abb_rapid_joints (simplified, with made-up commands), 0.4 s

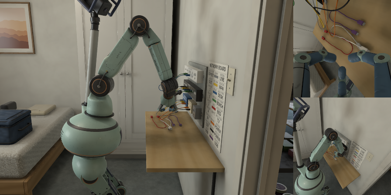R joints 21 21 130 -111 -50 -154, 383 32 954, 22 65 -73, -19 -70 -68, 29, tips 0 -22 132, 19 11 133, -19 11 133. Torso joints 285. Base. Camera -144 -1226 1344, 29 93 -23, 96 -30 1
MoveAbsJ [20.7,21.3,130.1,-111.0,-50.2,-154.0], v10, fine, tool0;
g_MoveTo 28.6;
Set_thumb [0.0,-22.2,132.3];
Set_index [19.2,11.5,132.8];
Set_middle [-19.2,11.3,132.9];
Set_torso [285.2];
Set_base [0.0,0.0,0.0];

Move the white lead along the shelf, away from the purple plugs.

MoveAbsJ [22.9,27.1,124.9,-120.8,-54.9,-155.9], v100, fine, tool0;
g_MoveTo 28.7;
Set_index [19.2,11.4,132.8];
Set_middle [-19.1,11.3,132.9];
Set_base [-0.1,0.0,0.0];
